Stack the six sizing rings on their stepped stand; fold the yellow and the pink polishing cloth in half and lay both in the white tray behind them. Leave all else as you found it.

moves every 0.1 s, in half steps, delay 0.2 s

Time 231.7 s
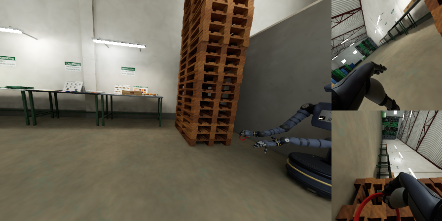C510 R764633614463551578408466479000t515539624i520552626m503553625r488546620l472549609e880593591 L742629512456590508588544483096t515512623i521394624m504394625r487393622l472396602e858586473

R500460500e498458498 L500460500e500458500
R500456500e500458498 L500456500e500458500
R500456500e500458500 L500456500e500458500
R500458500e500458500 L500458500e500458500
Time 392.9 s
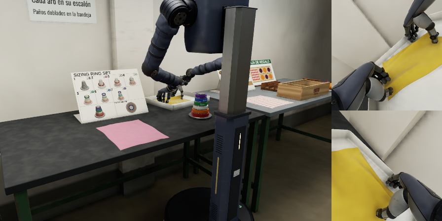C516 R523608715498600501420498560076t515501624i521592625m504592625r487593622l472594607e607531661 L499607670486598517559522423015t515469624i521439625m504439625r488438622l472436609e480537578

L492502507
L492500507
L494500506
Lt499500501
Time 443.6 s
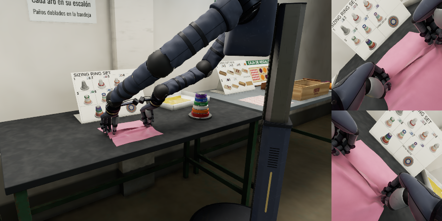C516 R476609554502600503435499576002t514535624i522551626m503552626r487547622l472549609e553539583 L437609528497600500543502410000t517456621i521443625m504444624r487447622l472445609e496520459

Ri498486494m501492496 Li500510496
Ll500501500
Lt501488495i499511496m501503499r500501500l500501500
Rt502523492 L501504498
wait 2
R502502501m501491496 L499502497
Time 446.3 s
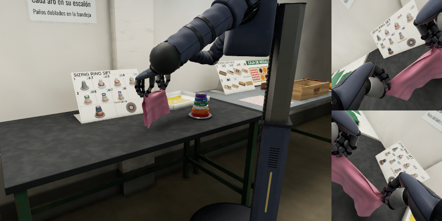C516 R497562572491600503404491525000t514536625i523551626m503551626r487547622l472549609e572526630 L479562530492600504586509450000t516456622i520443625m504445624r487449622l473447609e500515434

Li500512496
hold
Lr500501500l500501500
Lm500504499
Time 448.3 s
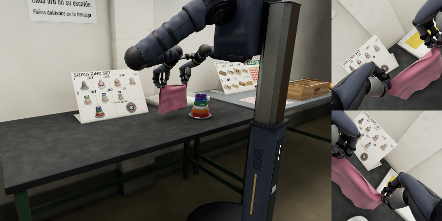C516 R530562614493600505422492561000t514536625i523551626m503551626r487547622l472549609e625524634 L498562583494600506559508420000t517456623i522443626m504447625r487451622l472449609e472518490

L497498496 B504500491
R496500498500498500500 L495500497 B513500487
L497502501 B527499472
R496502507500500500500 B542498455
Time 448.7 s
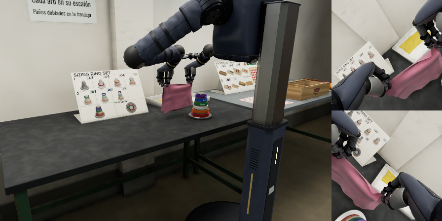C516 R537561619494600506426491567000t514536625i523551626m503551626r487547622l472549609e632524632 L502561590495600507553509416000t517456623i522443626m504447625r487452622l472450609e469517500

R498506512 B553497444
R500506512 B558497439
B559497439
B554497443
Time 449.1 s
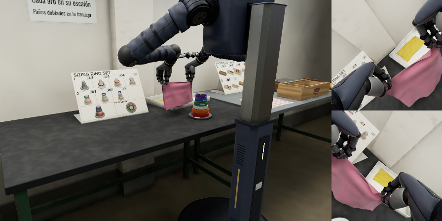C516 R539561637494600507434491575000t513536625i523550626m503552626r487547622l472549609e636524639 L501561612496600508543509410000t517456623i522443626m504447625r487452622l472450609e458518527

B545498451
B533498466
B518499482
R499496493
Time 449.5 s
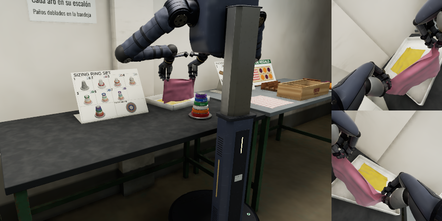C516 R546562664496600507448491585000t513536625i523550626m503552626r487547622l472549609e642524648 L504562646497600508527508404000t517456623i522443626m504447625r487452622l472450609e448518567

L500496488
hold
hold
L499502506
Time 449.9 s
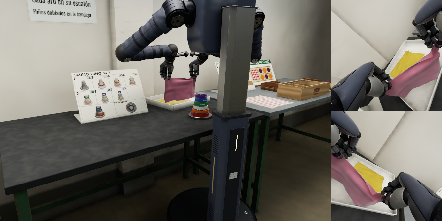C516 R548561668496600508450491586000t513536625i522550626m503552626r487547622l472549609e643524650 L506562651497600508524508403000t517456623i522443626m504447625r487452622l472450609e447518576

hold
R500500500
hold
hold
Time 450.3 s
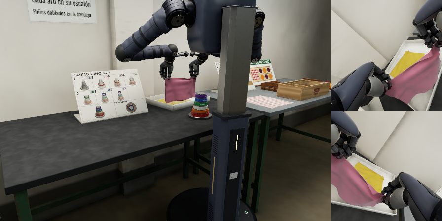C516 R548562668496600508450491586000t513536625i522550626m503552626r487547622l472549609e643524650 L506562652497600508524508403000t517456623i522443626m504447625r487452622l472450609e447517575

hold
hold
hold
hold
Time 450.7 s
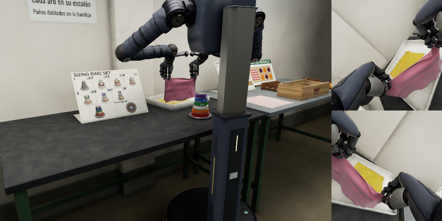C516 R548561668496600508450491586000t513536625i522550626m503552626r487547622l472549609e643524650 L506562651497600508524509403000t517456623i522443626m504447625r487452622l472450609e447517575

hold
hold
hold
hold
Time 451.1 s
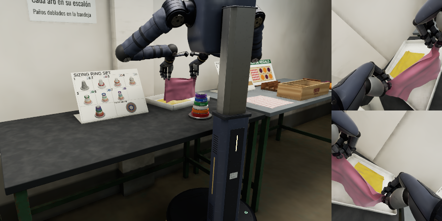C516 R548561668496600508450491586000t513536625i523550626m503552626r487547622l472549609e643524650 L506562651497600508524509403000t517456623i522443626m504447625r487452622l472450609e447517575

hold
hold
hold
hold
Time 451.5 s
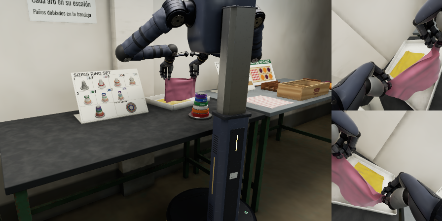C516 R548561668496600508450491586000t513536625i522550626m503552626r487547622l472549609e643524650 L506562651497600508524509403000t517456623i522443626m504447625r487452622l472450609e447517575

hold
hold
hold
hold
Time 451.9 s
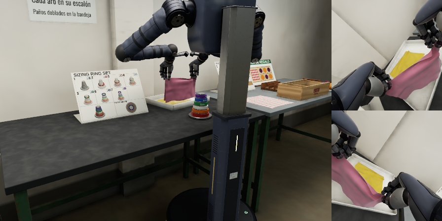C516 R548561668496600508450491586000t513536625i522550626m503552626r487547622l472549609e643524650 L506562651497600508524509403000t517456623i522443626m504447625r487452622l472450609e447517575

hold
hold
hold
hold
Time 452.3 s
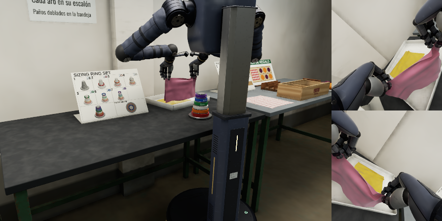C516 R548561668496600508450491586000t513536625i522550626m503552626r487547622l472549609e643524650 L506562651497600508524509403000t517456623i522443626m504447625r487452622l472450609e447517575

hold
hold
hold
R520502522500490500500 L526500507500490500500
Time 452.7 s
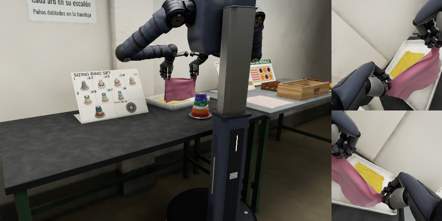C516 R548561668496600508450491586000t513536625i522550626m503552626r487547622l472549609e643524650 L506562651497600508524509403000t517456623i522443626m504447625r487452622l472450609e447517575

R539504546498480499500 L552502517500480500500
R557506567498472499500 L580504525498472499500
R564506578498466499500 L590506531498466499500e600546580
R564510578498464499500 L595510531498466499500e613540577
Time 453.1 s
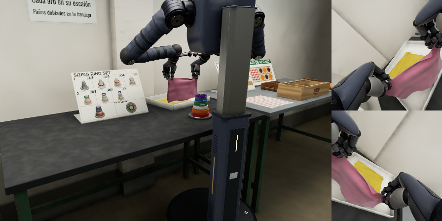C516 R553562674496600507442492581000t513536625i523550626m503552626r487547622l472549609e649520650 L512562653497600508533508406000t517456623i522443626m504447625r487452622l472450609e452521580

R556516574499468502500 L587516529498468499500e611532563
R536536556499478502500 L558540523500476500500e582526533
R511556538500488500500 L523560520500486500500
R481560535 L486560531
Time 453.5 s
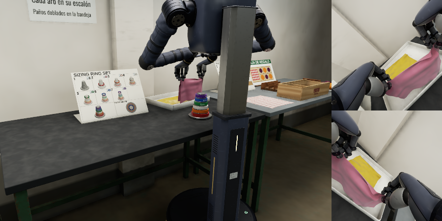C516 R565565690495600505425493565000t514536625i523550626m503552626r487547622l472549609e662506651 L531565660497600506555507417000t517456623i522443626m504447625r487452622l472450609e474530595

R460550544498498499500 L460548544499500497500
R449544552 L447544551
R449542552499500497500 L449544552498500499500
R453544549499500497500 L452544551496500498500e489488508
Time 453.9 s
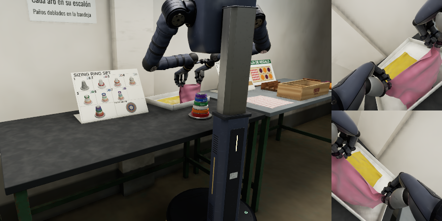C516 R561577698495600503422494562000t514536625i523550626m503552626r487547622l472549609e657509653 L528577667497600505558506419000t517456623i522443626m504447625r487452622l472450609e479532596

R455546549499500497500 L455544549e493488510
R457548545499500497500 L456548544499500497500e498492508
R459548542499500497500 L459550542497500496500
R464550537499502497500 L464550537
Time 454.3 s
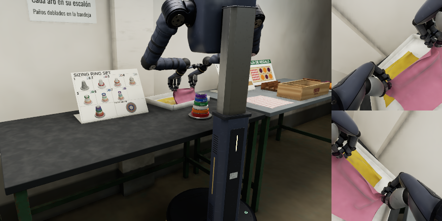C516 R551587709497600502422497562000t514536625i522550626m503552626r487547622l472549609e641514658 L518587678498600502558503419000t517456623i522443626m504447625r487452622l472450609e477530597

R468550533499502497500 L468548533
R474548527 L474548527500500500500
R478546524501500498500 L478546524498500499500
R482542520 L481540519
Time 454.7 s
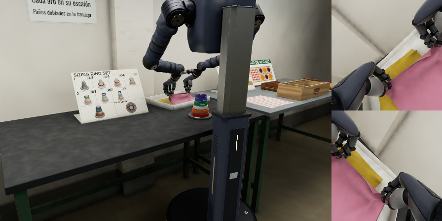C516 R543598717499600500422499563000t514536625i522550626m503551626r487547622l472549609e625518660 L510598685499600501558501419000t517456623i522443626m504447625r487452622l472450609e480530599

R485532515500500500500 L485530515
R493518510 L491518509
hold
hold
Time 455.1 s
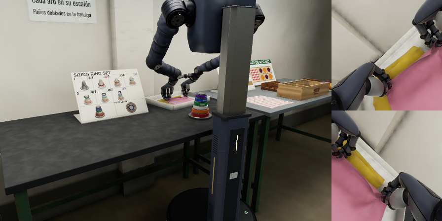C516 R540606721500600500422500562000t514536625i522550626m503551626r487547622l472549609e612520659 L507606689500600500558500419000t517456623i522443626m504447625r487452622l472450609e484530601

L501498498
hold
hold
hold
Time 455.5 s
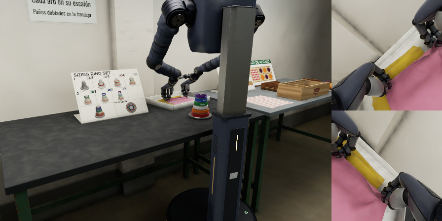C516 R540606721500600500422500562000t514536625i522550626m503551626r487547622l472549609e611521659 L507606689500600500558500419000t517456623i522443626m504447625r487452622l472450609e485530602

R498498499t503515495i498493497m501497498r500505500l499505501 L499498502t499493496i498508496m500500498r500495500l499495500
R490492510t502501498i499507500m501508499r500512500l499513501 L490492510502500501500t498507500i499498499m500492500r500490500l498488501
R481480519504500502500t501492499i499511499m501514499r499520500l500520501 L481478519504500502500t498517502i499490500m500488500r499479502l500482501
R487448511504500505500t501489500i499516500m500512498r500517501e526476519 L488450509505500503500t498519502i500489499m500487500r500484500l501487500e471484503
R507420492504500505500t500496501i499507500m500504500r500504500l501503499 L507422492505500503500t499509502i500496500m500497501r500495499l501496499
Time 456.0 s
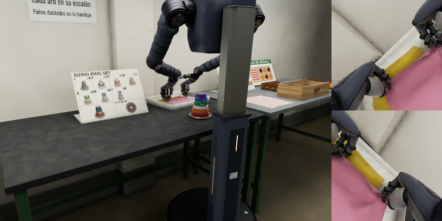C516 R539605722500600500422500563001t514536624i522552626m504553626r487551622l471553610e609520659 L506605690499600500558501419000t516456622i521443626m504445625r487448622l471446610e485530602

R532414470504500505500t500494500i500509500m500506500r501505500l501505499 L531414469505500503500t500509500i500493499m500493500r501494498l501493499
R547422451t500488500i500513500m500513501r501509499l500512499 L548422453504500502500t500513500i500487500m500487500r500487499l500485500
R554430443501500503500t500479500i500521500m500522500r500519500l498521500 L556432444t500521500i500478500m500478500r500478500l498477500
R555434441t500474500i500526500m500526500r500524500l500523498 L555436441501500503500t500526500i500474500m500474500r500480501l500479498e489502492
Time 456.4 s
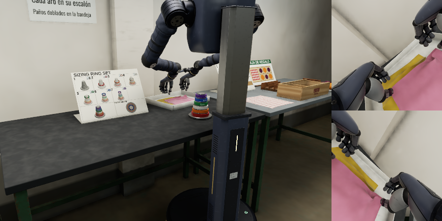C516 R539592721497600504422495562020t515529624i521564625m504564625r487564622l472566610e622515663 L506591689497600504558505419023t515472625i521435625m504435626r487434622l472434609e478528601

R555438441499500502500t500473500i500526500m500522501r500523501l500522495 L555438441t501523500i500475500m500477501r500473500l501482495e496500495
R555438441t501477499i500522499m500522500r500523500l502516493 L555438441t501519499i500483500m500479500r500481500l502487494e503502499
R556438439501498503500r500516499l501511494 L558438440500500500500t500513498i500492499e509504500
R556440439m500509499r500510499 L557440442502500501500i500496499r500494499l500493497e516506504
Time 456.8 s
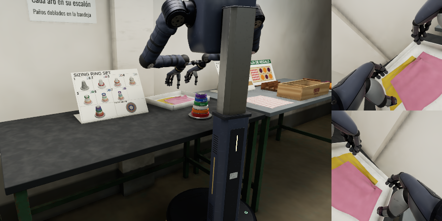C516 R551577709495600505422493563076t515502625i521593626m504592626r488590623l471593608e643511660 L518577677496600506558507419079t515499625i521405626m504406626r487408623l472408608e475528598

R544452453r500504499l499505497 L544452453l499494497e517504507
R528468470t500499500 L532468467l499494497
R514484483 L516484484
R506494494 L506494494
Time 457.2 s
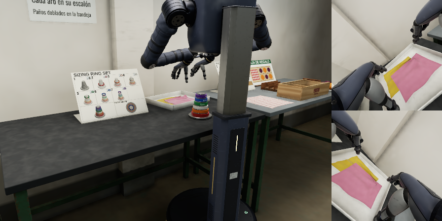C516 R562565697493600506422491562096t516488623i521604625m504606625r488606622l473601604e659504655 L529565666495600508558509419096t515512623i521397625m504394626r487394622l473398604e477529599

R501498498
hold
hold
hold
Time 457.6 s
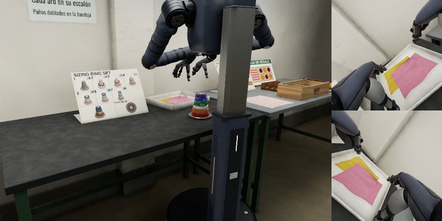C516 R564563695494600505422492562096t515488623i521604625m504606625r488607622l473601604e662502653 L531563664495600507558508419096t515512623i521396625m504394626r487393621l472395602e478530599

hold
L500500500
hold
hold
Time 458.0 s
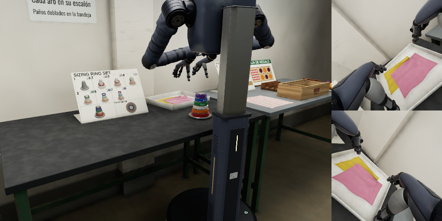C516 R564562695494600505422492562096t515488623i521604625m504606625r488607622l473601604e662502654 L531563664495600507558508419096t515512623i521396625m504394626r487393621l472395602e479530599

hold
hold
hold
hold
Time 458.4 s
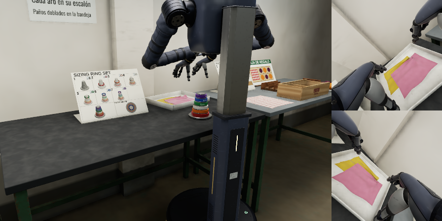C516 R564562695494600505422492562096t515488623i521604625m504606625r488607622l473601604e662502654 L531563664495600507558508419096t515512623i521396625m504394626r487393621l472395602e479530599

hold
hold
hold
hold
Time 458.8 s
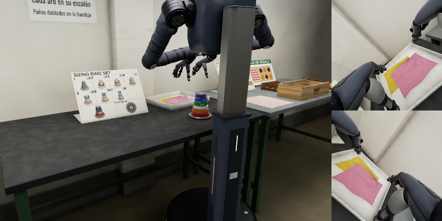C516 R564562695494600505422492562096t515488623i521604625m504606625r488607622l473601604e662502654 L531563664495600507558508419096t515512623i521396625m504394626r487393621l472395602e479530599

done
